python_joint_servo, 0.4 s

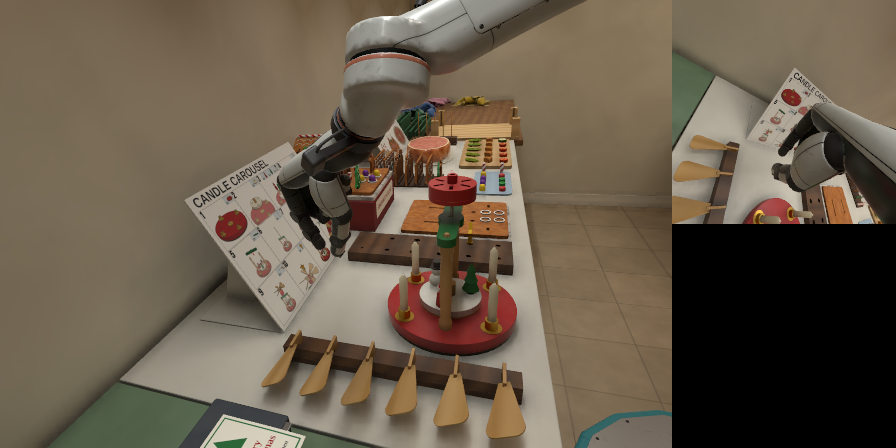R joints -6 40 71 -62 65 49, 801 -55 209, -9 -17 -98, 73 -68 5, 5, tips 21 48 176, 22 85 178, 9 62 106, -14 57 93, -30 56 84. Torso joints 536. Base. Camera 767 499 485, 3 -91 -41, -100 1 -10
arm.servo_j([-0.097, 0.691, 1.246, -1.082, 1.139, 0.860])
arm.gripper.move(0.005)
arm.move_thumb(0.021, 0.048, 0.176)
arm.move_index(0.022, 0.085, 0.178)
arm.move_middle(0.009, 0.062, 0.106)
arm.move_ring(-0.014, 0.057, 0.093)
arm.move_little(-0.030, 0.056, 0.084)
torso.move(0.536)
base.move(0.000, 0.000, 0.000)

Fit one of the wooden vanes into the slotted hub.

arm.servo_j([-0.097, 0.839, 1.171, -1.072, 0.913, 0.779])
arm.move_index(0.022, 0.086, 0.178)
arm.move_middle(0.009, 0.062, 0.105)
arm.move_ring(-0.014, 0.057, 0.094)
arm.move_little(-0.030, 0.055, 0.085)
